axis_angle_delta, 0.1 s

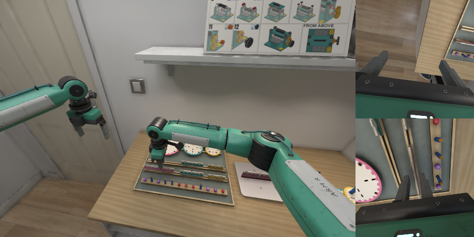R 545 157 83, 0 0 -100, -100 0 0, 20. L 528 439 236, 0 0 -100, 0 -100 0, 110. Base. Camera 144 17 615, 82 13 -55, 15 -99 0

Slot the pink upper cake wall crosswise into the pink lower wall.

right position: 0.0 0.0 -0.4
left position: 0.0 0.0 0.0; rotation: 0.64 -0.76 -0.10 0.1
base: 0.0 0.0 0.0
